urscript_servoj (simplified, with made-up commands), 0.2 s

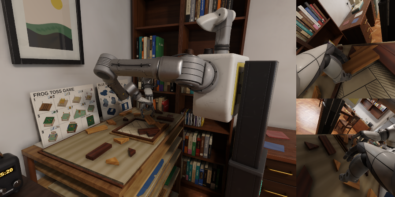R joints 82 47 -87 70 136 -83 -103, 646 -200 105, -3 3 -100, -70 71 4, 54, tips 13 16 134, 26 86 136, 7 86 135, -11 43 71. L joints 88 38 -109 87 -33 45 88, 520 -20 85, -3 -2 -100, 52 85 -3, 39, tips 14 -22 134, 26 -77 135, 7 -77 135, -11 -47 60. Torso joints 774. Base. Camera -177 790 449, 63 -74 -22, -76 -65 1
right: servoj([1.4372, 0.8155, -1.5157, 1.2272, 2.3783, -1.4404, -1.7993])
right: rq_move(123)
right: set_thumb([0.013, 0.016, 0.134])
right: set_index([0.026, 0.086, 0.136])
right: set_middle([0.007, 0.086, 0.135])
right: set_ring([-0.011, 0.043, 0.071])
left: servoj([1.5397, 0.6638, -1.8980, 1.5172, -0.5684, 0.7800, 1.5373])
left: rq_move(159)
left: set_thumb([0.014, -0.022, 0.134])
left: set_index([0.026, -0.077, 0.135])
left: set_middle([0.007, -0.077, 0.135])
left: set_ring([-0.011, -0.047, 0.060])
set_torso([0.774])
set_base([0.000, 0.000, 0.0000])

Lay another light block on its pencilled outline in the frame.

right: servoj([1.4371, 0.8162, -1.5155, 1.2284, 2.3787, -1.4401, -1.7990])
right: set_index([0.025, 0.086, 0.136])
left: servoj([1.5376, 0.6597, -1.8937, 1.5141, -0.5701, 0.7605, 1.5422])
left: rq_move(196)
left: set_thumb([0.015, -0.046, 0.129])
left: set_index([0.024, -0.065, 0.133])
left: set_middle([0.006, -0.067, 0.132])
left: set_ring([-0.011, -0.046, 0.061])
set_base([0.000, 0.000, 0.0002])
